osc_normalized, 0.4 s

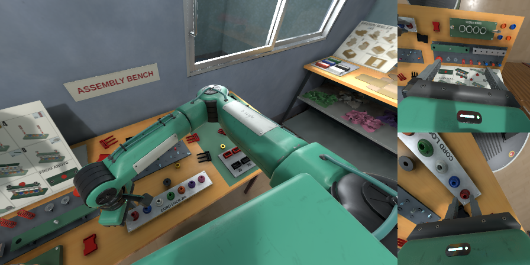R 342 106 47, -1 0 -100, -92 38 0, 28. L 386 402 286, -1 0 -100, 0 100 0, 110. Base. Camera 126 -31 570, 61 -29 -74, -42 -91 0

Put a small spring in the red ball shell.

[0.454, 0.013, 0.047, -0.004, 0.005, 0.026, 0.73, 0.000, 0.000, 0.000, 0.000, 0.000, 0.000, -1.00, 0.000, 0.000, 0.000]
